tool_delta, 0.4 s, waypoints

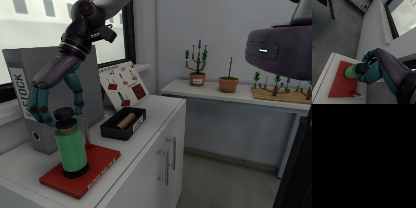R -212 165 362, 2 100 2, -61 2 -79, 47, tips 15 16 124, 21 78 125, 4 78 125, -13 79 122, -28 80 109. Base. Camera 344, 0 36 93, 100 1 0

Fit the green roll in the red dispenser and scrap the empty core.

R495498497498499394499t500500500i500500500m500500500r500499500l500501500 B500500500
